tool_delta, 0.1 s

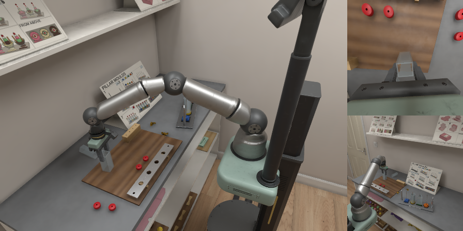R -359 753 787, 0 100 0, -28 0 -96, 39. Camera 1671, -3 57 82, 100 5 0

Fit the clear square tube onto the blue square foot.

R502498491500500500490
